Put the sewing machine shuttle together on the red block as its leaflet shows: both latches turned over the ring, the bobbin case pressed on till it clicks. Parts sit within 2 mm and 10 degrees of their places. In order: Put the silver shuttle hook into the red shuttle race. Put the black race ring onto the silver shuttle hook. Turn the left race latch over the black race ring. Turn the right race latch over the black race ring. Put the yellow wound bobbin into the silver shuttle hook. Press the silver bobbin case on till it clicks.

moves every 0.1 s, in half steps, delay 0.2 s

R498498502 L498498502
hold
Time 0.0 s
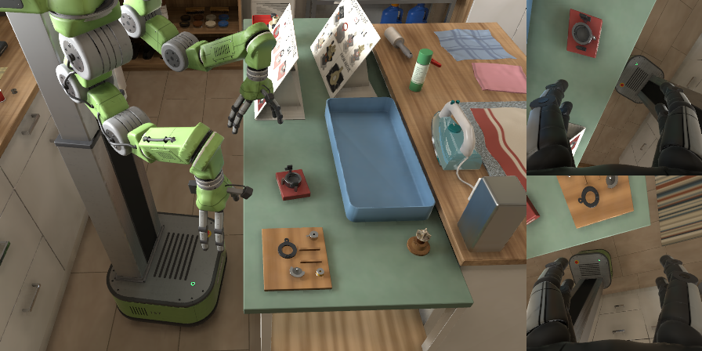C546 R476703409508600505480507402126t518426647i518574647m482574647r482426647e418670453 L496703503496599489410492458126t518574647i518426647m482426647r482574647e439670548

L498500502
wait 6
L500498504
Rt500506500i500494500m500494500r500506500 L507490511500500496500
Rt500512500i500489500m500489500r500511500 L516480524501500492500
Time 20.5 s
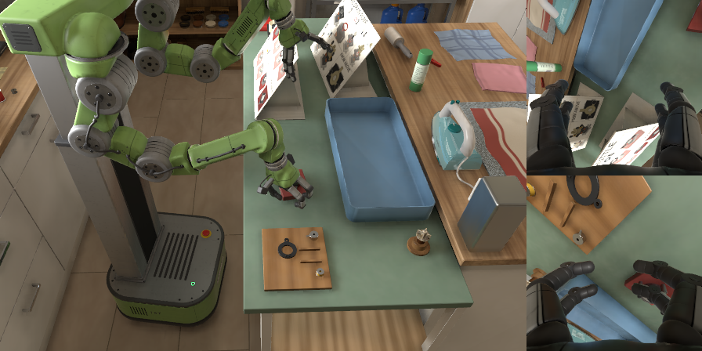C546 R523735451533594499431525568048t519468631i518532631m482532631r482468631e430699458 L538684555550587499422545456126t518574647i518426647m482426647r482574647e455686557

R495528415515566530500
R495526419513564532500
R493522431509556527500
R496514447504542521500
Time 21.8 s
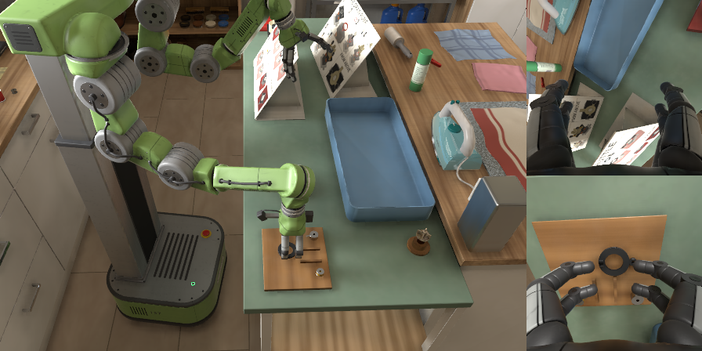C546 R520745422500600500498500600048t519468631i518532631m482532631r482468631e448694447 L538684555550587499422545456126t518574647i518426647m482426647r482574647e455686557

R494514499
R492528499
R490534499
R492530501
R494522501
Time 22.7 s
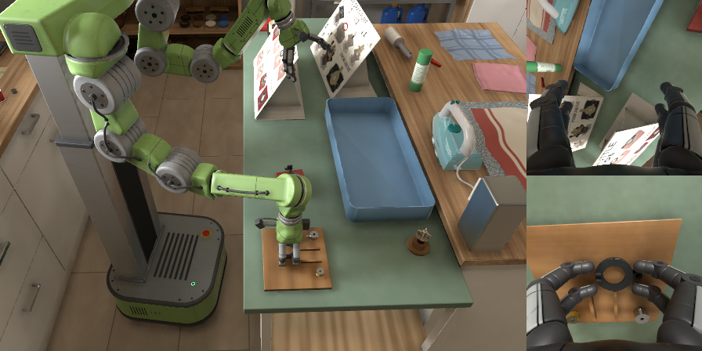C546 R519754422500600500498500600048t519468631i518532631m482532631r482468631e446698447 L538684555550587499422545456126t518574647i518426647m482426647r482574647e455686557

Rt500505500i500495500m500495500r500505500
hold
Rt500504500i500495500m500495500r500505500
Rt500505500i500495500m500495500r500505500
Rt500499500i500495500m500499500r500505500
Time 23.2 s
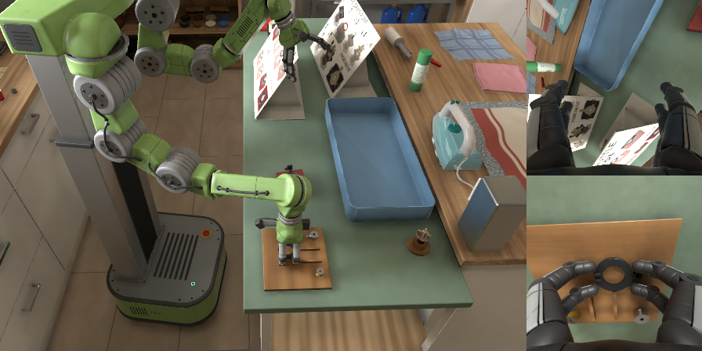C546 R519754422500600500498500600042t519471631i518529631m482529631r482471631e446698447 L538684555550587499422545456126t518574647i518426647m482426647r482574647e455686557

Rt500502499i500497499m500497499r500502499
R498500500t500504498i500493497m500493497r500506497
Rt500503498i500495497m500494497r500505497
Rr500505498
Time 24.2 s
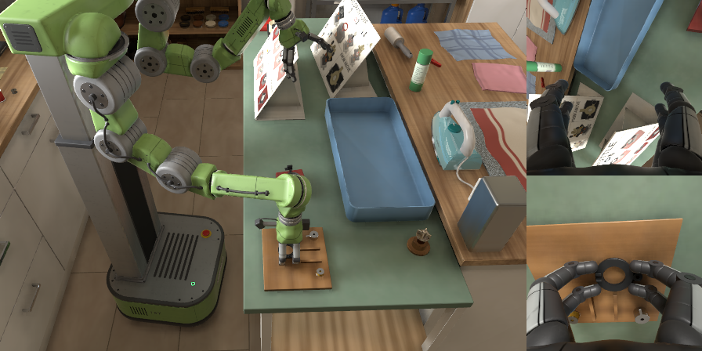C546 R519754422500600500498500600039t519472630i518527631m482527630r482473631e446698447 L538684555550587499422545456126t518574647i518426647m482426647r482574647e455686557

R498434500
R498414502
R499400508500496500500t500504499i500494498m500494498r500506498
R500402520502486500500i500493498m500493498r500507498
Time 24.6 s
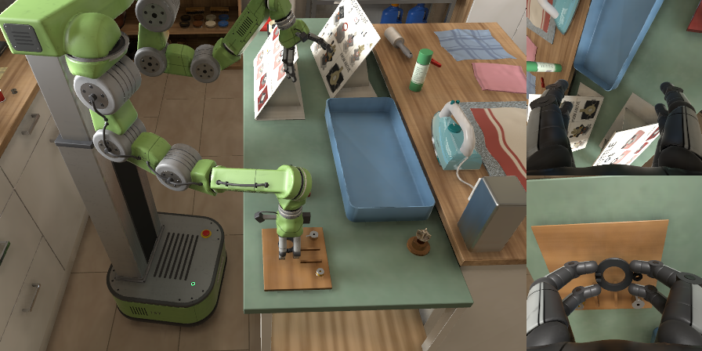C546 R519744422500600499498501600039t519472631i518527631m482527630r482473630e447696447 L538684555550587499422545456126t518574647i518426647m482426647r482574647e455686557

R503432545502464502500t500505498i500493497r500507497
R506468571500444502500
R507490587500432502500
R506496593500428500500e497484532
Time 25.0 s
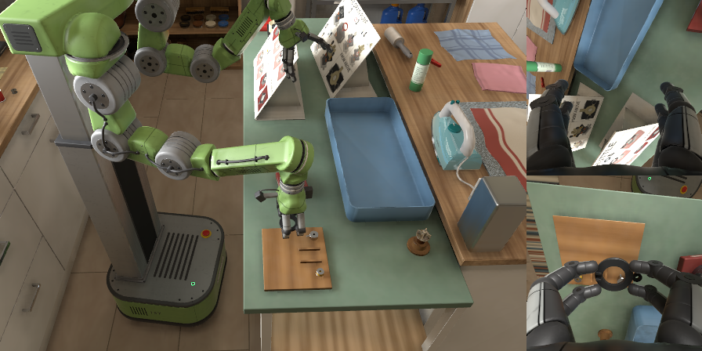C546 R519728428500600500481500598038t519472631i518527631m482527630r482473631e448686448 L538684555550587499422545456126t518574647i518426647m482426647r482574647e455686557

R508496593500426500500
R506498591502428500500
R506498589502428500500
R506498589502428500500
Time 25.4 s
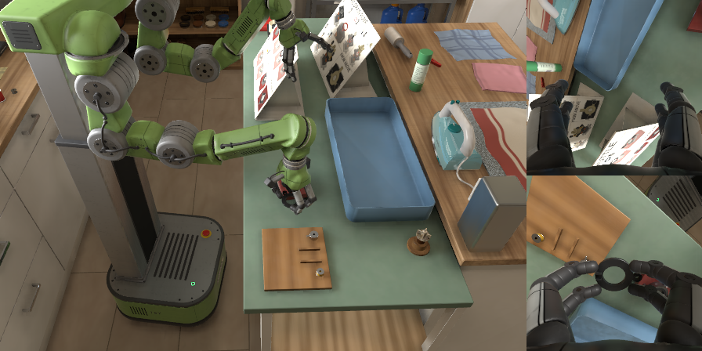C546 R522727447500600499434501575038t519472631i518527631m482527630r482474630e447683455 L538684555550587499422545456126t518574647i518426647m482426647r482574647e455686557

R508496589500428498500
R508496591500428498500
R506498591502428500500
R505502587502430500500
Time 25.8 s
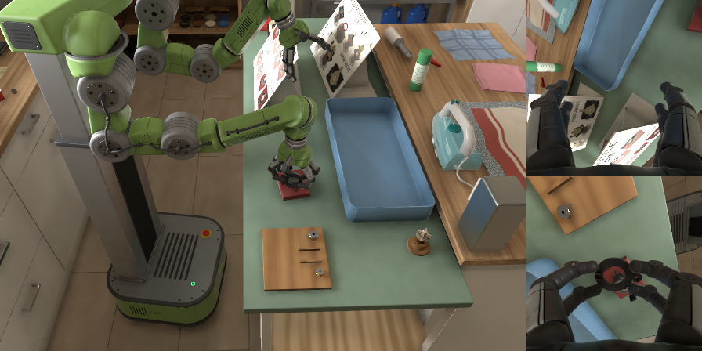C546 R524727466500600499405500531038t519472631i518527631m482527630r482474630e448681461 L538684555550587499422545456126t518574647i518426647m482426647r482574647e455686557

R504522571502444500500
R503544551500460498500
R499556526502478498500
R497552506
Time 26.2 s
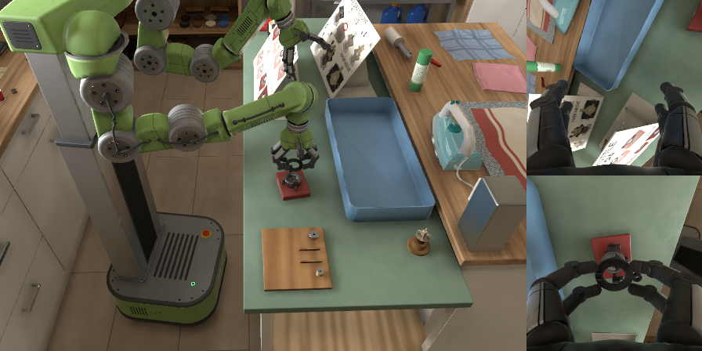C546 R525730483499600499401499486038t519472631i518527631m482527630r482474630e451679467 L538684555550587499422545456126t518574647i518426647m482426647r482574647e455686557

R498536498
R498520498i500494498m500494498r500506498
Rt500503499i500495499m500495499r500504499
hold
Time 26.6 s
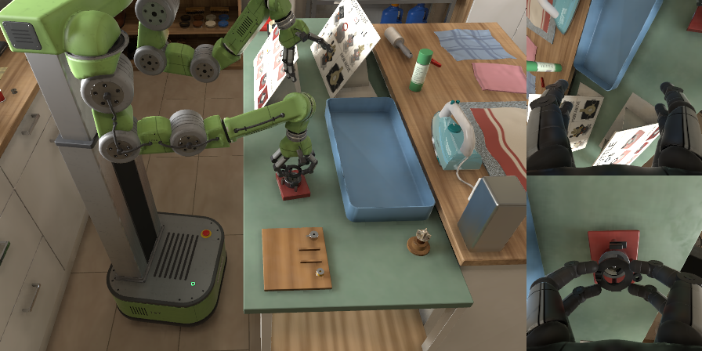C546 R526739485500600500402500479038t519472631i518527631m482527630r482474630e451685468 L538684555550587499422545456126t518574647i518426647m482426647r482574647e455686557

Ri500495498
hold
hold
hold
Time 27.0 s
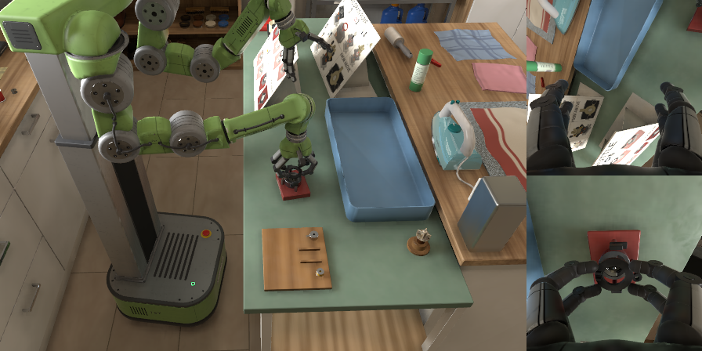C546 R525740485500600500402500480038t519472631i518527631m482527631r482473631e450685468 L538684555550587499422545456126t518574647i518426647m482426647r482574647e455686557

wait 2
R498508498500490500500
R496516498500484498500
R496518498500486498500
R496514500500492498500
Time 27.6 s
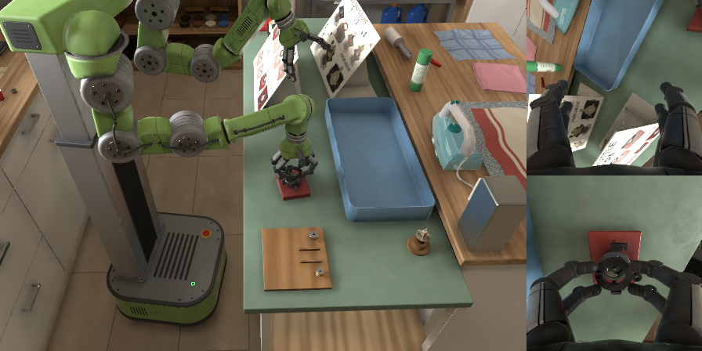C546 R525741485500600500403500475038t519472631i518527631m482526631r482473631e450685468 L538684555550587499422545456126t518574647i518426647m482426647r482574647e455686557

R498510498
R498510500
R498508500
R498508500
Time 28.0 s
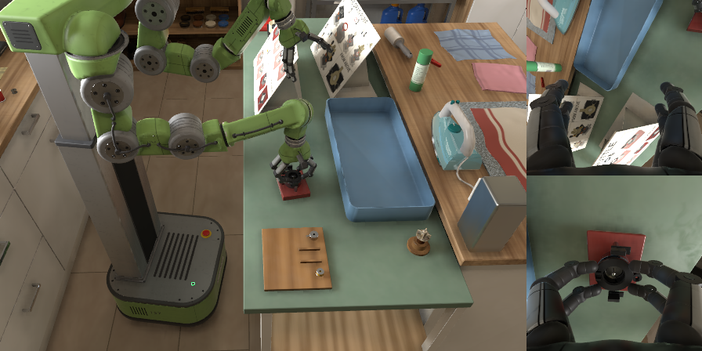C546 R525744485501600501404501471038t519472631i518527631m482526631r482473631e449687468 L538684555550587499422545456126t518574647i518426647m482426647r482574647e455686557

Rt499504498m500495498r500505498
hold
hold
Rt500503499i500497499m500497499r500503499
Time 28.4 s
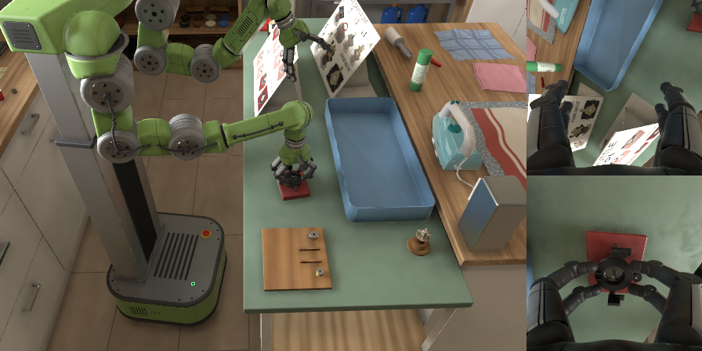C546 R525745485501600500404501471039t518472631i518527631m482527631r482473631e449688468 L538684555550587499422545456126t518574647i518426647m482426647r482574647e455686557

Rt500501500i500499500m500499500r500501500
Rt501500500i500501500m500501500r500499500
Rt500498500r500498500
Rt500497500i500503500m500503500r500497500
Rt500495500i500505500m500505500r500495500
Rt500497500
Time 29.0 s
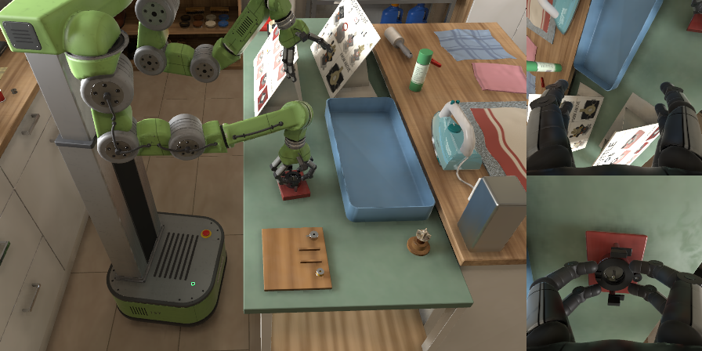C546 R525745485501600501404501471040t519472631i518527631m482527631r482473631e449688468 L538684555550587499422545456126t518574647i518426647m482426647r482574647e455686557

hold
hold
hold
R498488500
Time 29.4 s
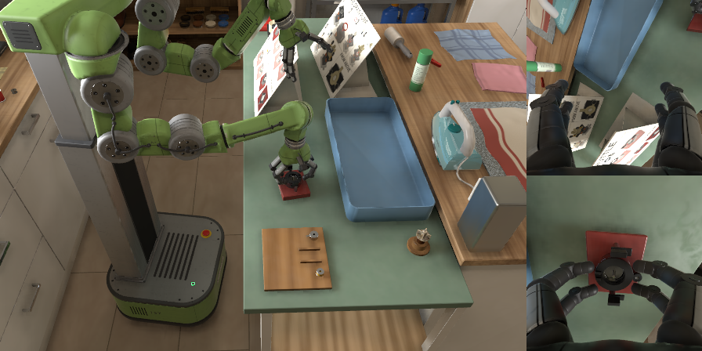C546 R525746485501600501404501471049t518467631i518532631m482532631r482468631e449688468 L538684555550587499422545456126t518574647i518426647m482426647r482574647e455686557

R498478502
R498478516503500490500
R501488532504500480500
R503494543505500474500
R505498543505500474500
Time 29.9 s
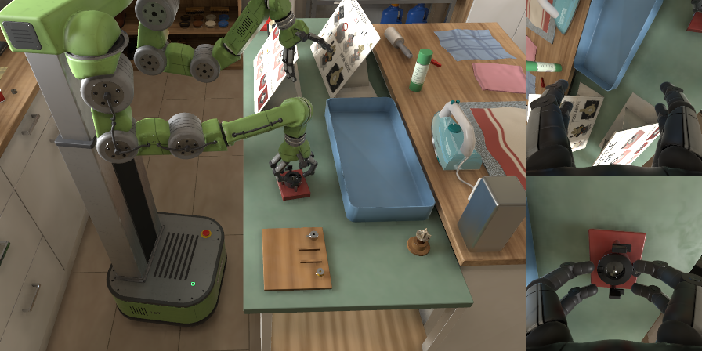C546 R525742486504600501404504471049t518467631i518532631m482532631r482468631e448687468 L539684555550587499422545456126t518574647i518426647m482426647r482574647e455686557

R513500526504500482500
R517500506
R513498491
R506498485
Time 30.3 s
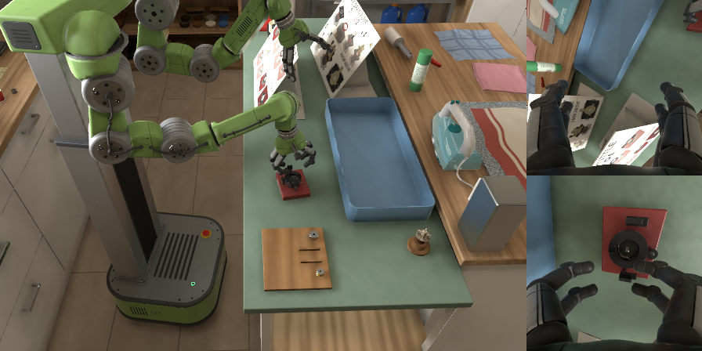C546 R528742494520598504406520471049t518467631i518532631m482532631r482468631e443692469 L538684555550587499422545456126t518574647i518426647m482426647r482574647e455686557

R500500482
R502500482
R506500485
R507498487
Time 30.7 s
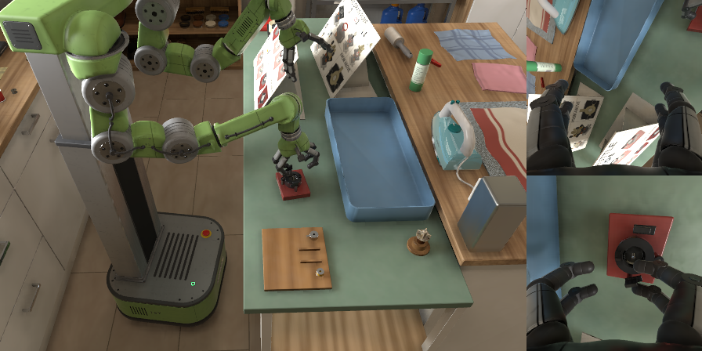C546 R530742492520598504406520471049t518467631i518532631m482532631r482468631e444692468 L539684555550587499422545456126t518574647i518426647m482426647r482574647e455686557

R505498492
R500498496
R489498495m500498499
R479498490
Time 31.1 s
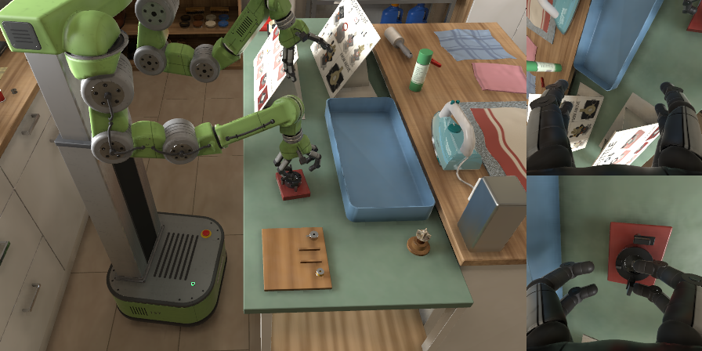C546 R531742490520598504406520471049t518467631i518532631m482533631r482468631e445692468 L538684555550587499422545456126t518574647i518426647m482426647r482574647e455686557

R481500474
R493500457
R503502452m500500501
R509500457
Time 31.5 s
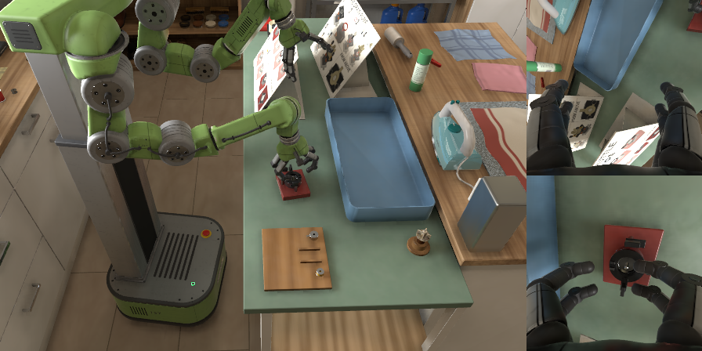C546 R529742487520598504407521471049t518468631i518532631m482532630r482468631e441693467 L538684555550587499422545456126t518574647i518426647m482426647r482574647e455686557

R513498477
R514498500
R507498513
R498498516
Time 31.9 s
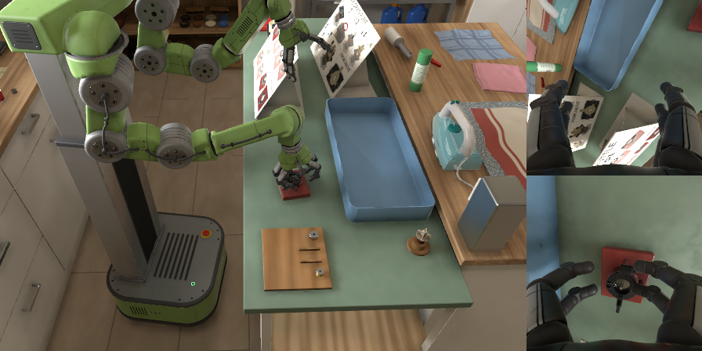C546 R530742479520598505407521471049t518467631i518532631m482532631r482468631e442693464 L539684555550587499422545456126t518574647i518426647m482426647r482574647e455686557

R494498517
R494498517i500499500
R498498516
R502500514
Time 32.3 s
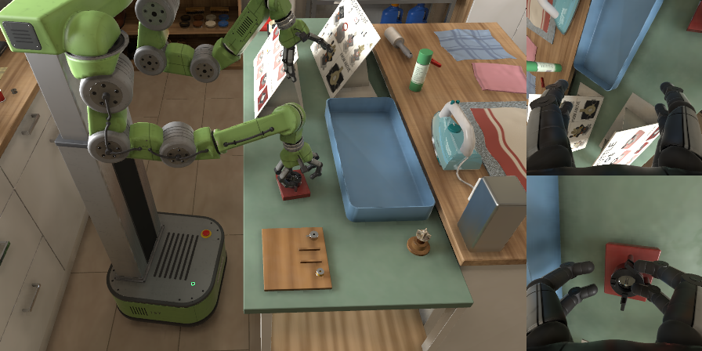C546 R531742482520598504406520471049t518467631i518533631m482532631r482468631e443692465 L538684555550587499422545456126t518574647i518426647m482426647r482574647e455686557

Ri500498500
R498498504
R486496498
R476492497
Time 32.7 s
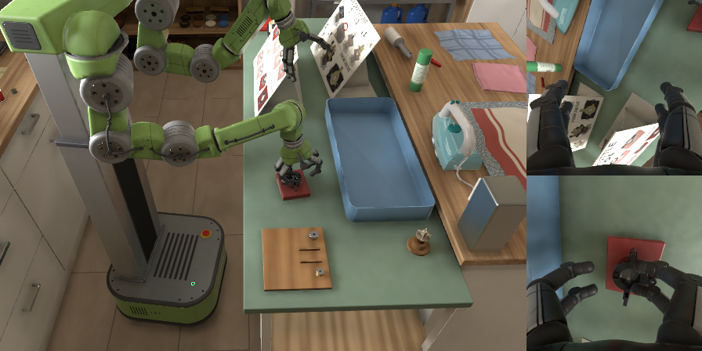C546 R531742484520598504406520471050t518467631i518533631m482532631r482468631e444692466 L538684555550587499422545456126t518574647i518426647m482426647r482574647e455686557

R477478504
R485464508i500500499
R491466509i500501500
R495482506
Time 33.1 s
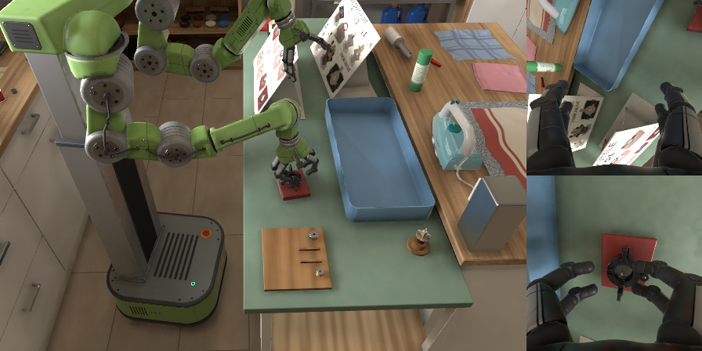C546 R528740485520598504407521471048t518468631i518531631m482532631r482468631e441692466 L538684555550587499422545456126t518574647i518426647m482426647r482574647e455686557

R498494502
hold
R498498500
hold
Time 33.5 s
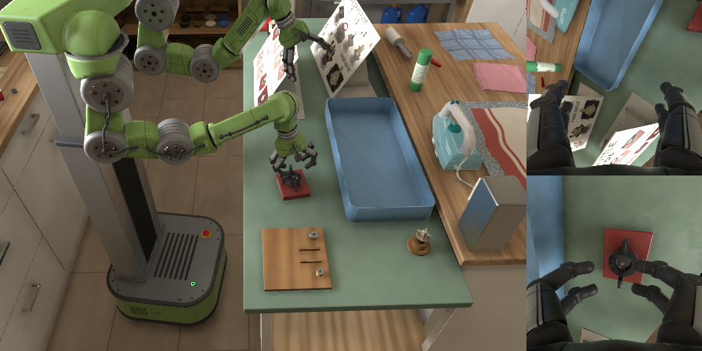C546 R527736486520598504407521471049t518467631i518532631m482532631r482468631e441691466 L538684555550587499422545456126t518574647i518426647m482426647r482574647e455686557

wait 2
R498488496500504498500
R499478488502510498500t500503500i500497500m500498500r500503500
R504478462505530494500t500508500i500492500m500492500r500508500
R509486439509550491500t500504501i500494500m500495500r500506500
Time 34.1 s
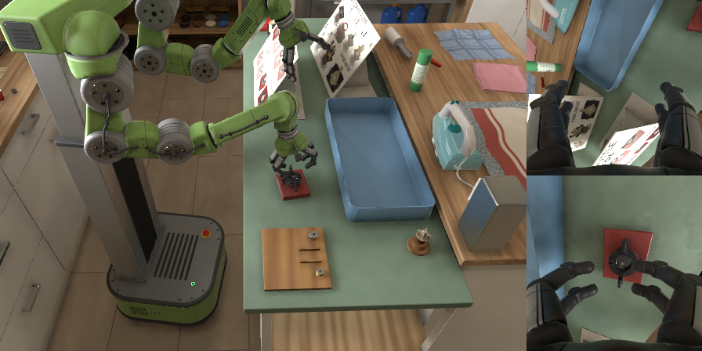C546 R527735486521598504406521472049t518467631i518532631m482532631r482468631e441691466 L538684555550587499422545456126t518574647i518426647m482426647r482574647e455686557

R512492423513562489500t500503499i500495498m500495498r500505498
R515494417515566490500t500501500i500498500m500498500r500502500
R515498415515568492500t500504499i500495500m500495500r500505500
R515500415515570494500
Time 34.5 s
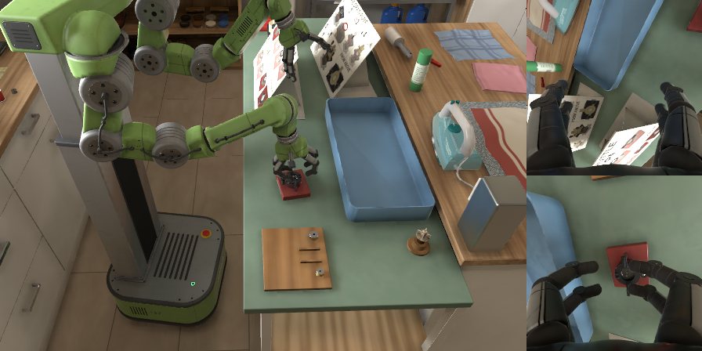C546 R529731475527596503404527504037t518473631i518526631m482526631r482474630e439692463 L538684555550587499422545456126t518574647i518426647m482426647r482574647e455686557

R515502417515570496500t500504500i500496500m500496500
R515506417512568497500t500503500
R517508417510568497500t500501500i500499500
R515510417510570499500t500500499i500496499m500496499r500504499
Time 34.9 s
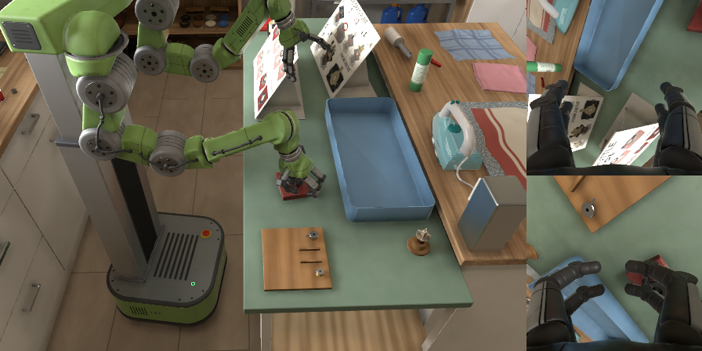C546 R533732457532595499420528553029t518477630i518522630m482522631r482479630e439695459 L538684555550587499422545456126t518574647i518426647m482426647r482574647e455686557

R515512417510570497500t500501500i500499500m500499500r500501500
R515512417511570495500t500501500i500498499m500498499r500502499
R515514417511568493500i500502501m500502501r500499501
R515514417511568491500
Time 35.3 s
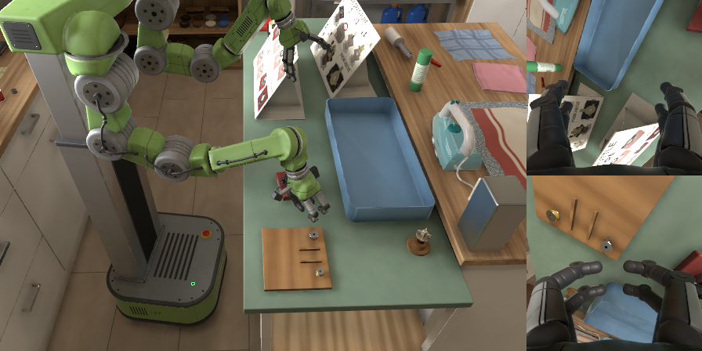C546 R537734439531595491456522587025t518478630i518519630m482519630r482481630e444696455 L538684555550587499422545456126t518574647i518426647m482426647r482574647e455686557

R515518417511568489500
R515518417511570487500m500501500r500499500
R515520419512568485500
R515520421512564483500
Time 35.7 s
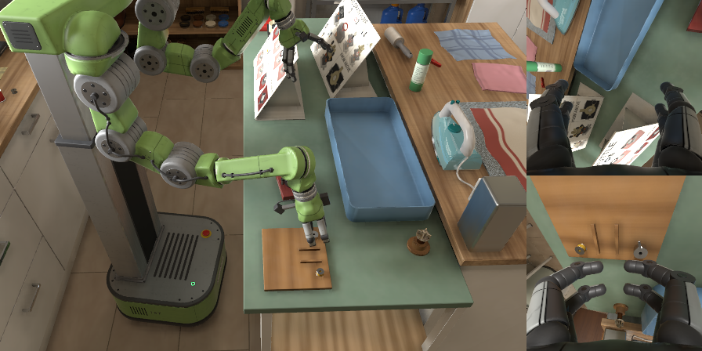C546 R540738421530594484505515599025t518479630i518520631m482520631r482480631e449697450 L538684555550587499422545456126t518574647i518426647m482426647r482574647e455686557

R511518435510554485500
R507512451507540489500
R505508470503524492500
R502502486501514494500
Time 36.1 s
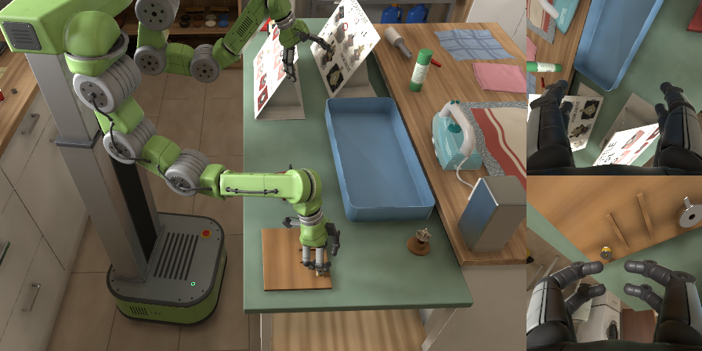C546 R543742405530593479549504587026t518479630i518521631m482521631r482480631e453698444 L538684555550587499422545456126t518574647i518426647m482426647r482574647e455686557

R498500496
R498498500
hold
hold
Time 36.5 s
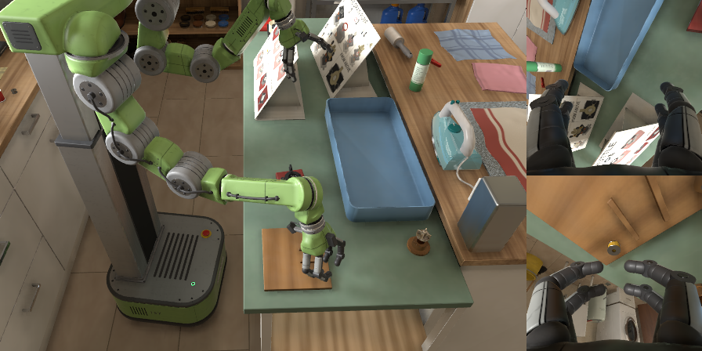C546 R544743400531592476560500580026t518479630i518521631m482521631r482480631e454699443 L538684555550587499422545456126t518574647i518426647m482426647r482574647e455686557

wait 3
R496510502e504514500
R496522504e500518500
R496526504e498512502
R498520502
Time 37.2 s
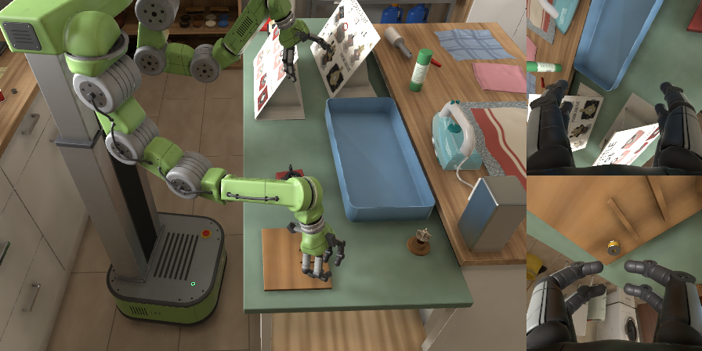C546 R544744400531592476560500580026t518479630i518521631m482521631r482480631e453700443 L538684555550587499422545456126t518574647i518426647m482426647r482574647e455686557

R498518502
R498510502
hold
hold
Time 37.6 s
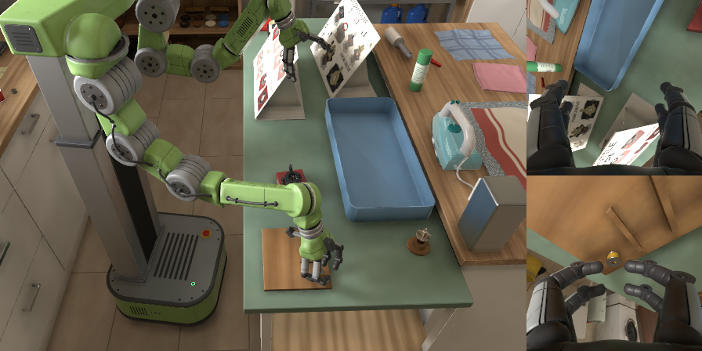C546 R544749401531592476560500580026t518479630i518521631m482521631r482480631e453702443 L538684555550587499422545456126t518574647i518426647m482426647r482574647e455686557

R498500500t500503500i500497500m500497500r500503500
Rt500505500i500495500m500495500r500505500
R498498500i500495500m500495500
Rt500504501i500495500m500495500r500505500
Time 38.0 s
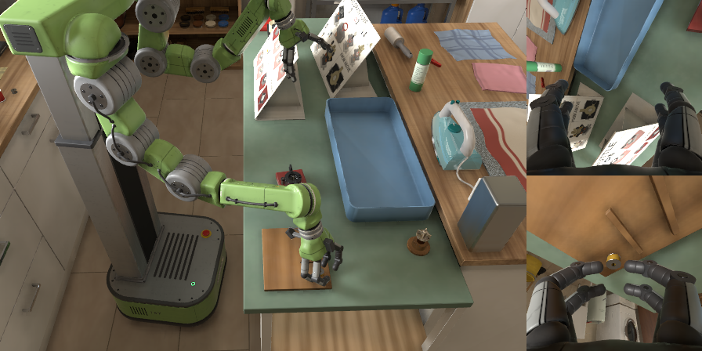C546 R544750401531592476560500580025t518480630i518520631m482520631r482480630e453702443 L538684555550587499422545456126t518574647i518426647m482426647r482574647e455686557

Ri500495500m500495500r500505500
Rt500502500
Rt500500499i500497498m500498499r500501499
Rt500502497i500494496m500496497r500504497
